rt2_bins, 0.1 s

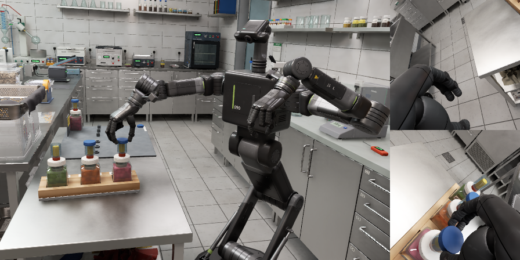R 630 -116 199, -1 -1 -100, 97 -22 0, 39, tips 15 18 124, 24 71 125, 7 72 125, -11 43 56, -22 42 51. L 404 341 303, 0 0 -100, -97 24 0, 37, tips 15 -21 125, 24 -73 125, 7 -73 125, -10 -40 66, -21 -39 59. Base. Camera 1279 967 585, -66 -70 -26, -74 67 5

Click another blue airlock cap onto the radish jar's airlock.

0 128 128 128 128 128 128 146 128 128 128 128 128 128 128 128 128 128 128 128 128 128 128 128 128 128 128 128 128 156 128 128 128 128 128 128 128 128 128 128 128 128 128 128 128 128 128 128
